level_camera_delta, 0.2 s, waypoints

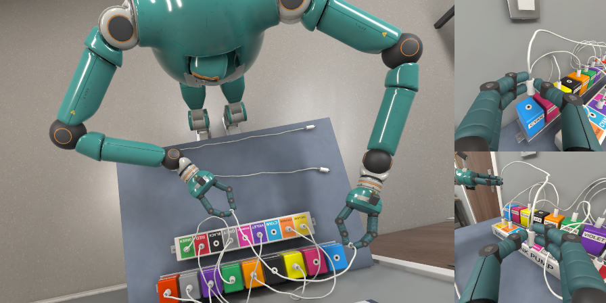R 5 855 50, 75 8 -65, -65 -8 -76, 7, tips 0 -11 145, 12 11 146, -12 13 146. L 329 776 -41, -38 8 -92, -91 16 39, 7, tips 0 13 145, 12 -10 146, -12 -12 147. Base. Camera 992, 0 97 26, 100 0 0

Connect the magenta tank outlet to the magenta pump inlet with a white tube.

R516507483499519497493t500517492i500488495m500485494 L501518476499499502493t500484493i500512495m500514494 B500500500
